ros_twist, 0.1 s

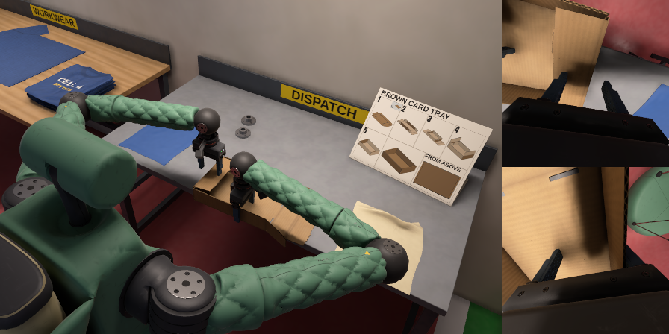R 595 -43 13, 4 0 -100, -100 -9 -4, 91. L 636 136 84, 1 0 -100, -8 100 0, 65. Base. Camera -215 -585 1054, 64 41 -65, 55 -83 2

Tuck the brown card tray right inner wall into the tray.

right_twist: {linear: {x: 0.000, y: 0.000, z: 0.000}, angular: {x: 0.00, y: 0.00, z: 0.00}}
right_gripper: {position: 0.091}
left_twist: {linear: {x: -0.008, y: 0.012, z: 0.002}, angular: {x: 0.00, y: 0.00, z: 0.00}}
left_gripper: {position: 0.065}
cmd_vel: {linear: {x: 0.000, y: 0.000}, angular: {z: 0.00}}
